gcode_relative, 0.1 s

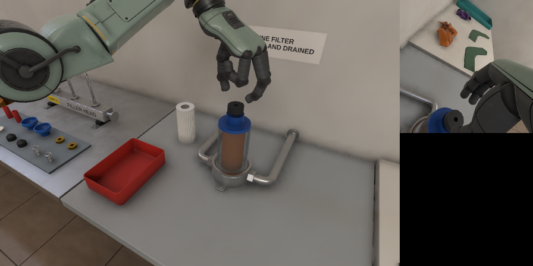R 461 -397 265, 0 0 -100, -45 -89 0, 52, tips 20 20 149, 31 92 150, 8 91 150, -13 48 80. Camera -37 -446 504, 78 22 -59, 26 -97 -2

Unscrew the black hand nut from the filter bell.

G91 G1 X-0.2 Y1.0 Z-10.3 A0.0 B0.0 C0.0 S46.4
M100 (thumb) 0.0 4.1 -0.5
M100 (index) 0.0 -1.6 -0.5
M100 (middle) 0.0 -1.7 -0.5
M100 (ring) 0.2 0.7 -1.3
